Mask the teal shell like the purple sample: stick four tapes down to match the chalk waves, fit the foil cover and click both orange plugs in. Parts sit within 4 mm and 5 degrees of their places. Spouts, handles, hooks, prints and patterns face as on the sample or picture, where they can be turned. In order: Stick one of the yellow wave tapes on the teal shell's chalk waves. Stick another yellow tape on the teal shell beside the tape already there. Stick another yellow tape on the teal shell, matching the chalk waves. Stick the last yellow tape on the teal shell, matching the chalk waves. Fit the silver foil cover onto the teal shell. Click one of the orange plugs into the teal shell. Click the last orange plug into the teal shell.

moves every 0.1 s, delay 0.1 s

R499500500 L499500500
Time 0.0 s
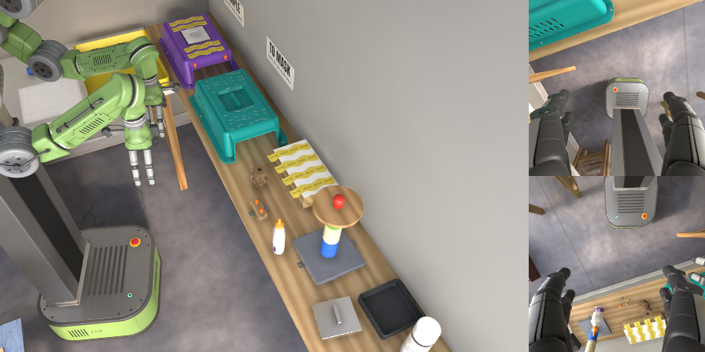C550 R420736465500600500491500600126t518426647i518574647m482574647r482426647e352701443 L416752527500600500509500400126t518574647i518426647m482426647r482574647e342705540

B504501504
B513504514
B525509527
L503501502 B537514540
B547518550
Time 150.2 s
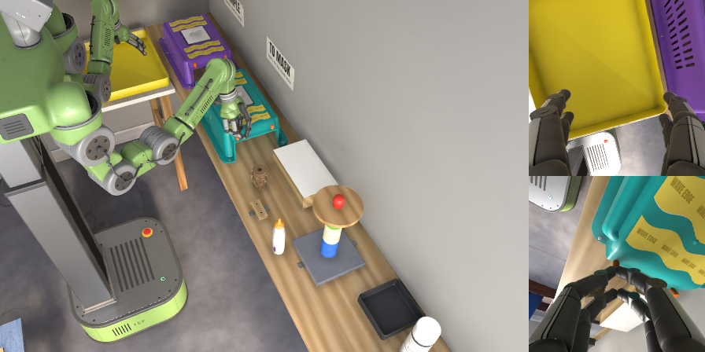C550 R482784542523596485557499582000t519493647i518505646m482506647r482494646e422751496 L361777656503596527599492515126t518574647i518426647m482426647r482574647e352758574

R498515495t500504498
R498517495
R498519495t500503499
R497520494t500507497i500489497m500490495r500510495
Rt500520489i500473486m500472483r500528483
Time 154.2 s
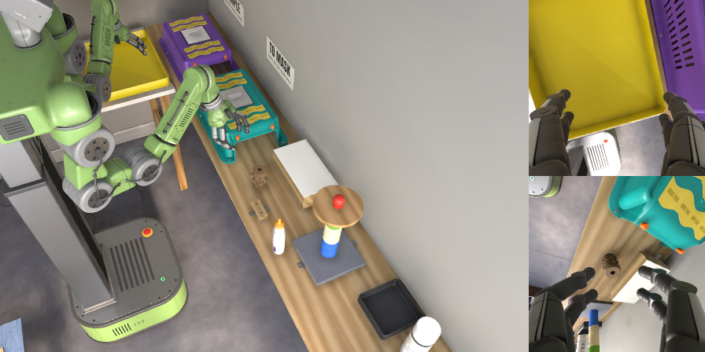C550 R479768521539592496555480581060t518462646i518538647m482538646r482462646e410754478 L361777656503596527599492515126t518574647i518426647m482426647r482574647e352758575

done
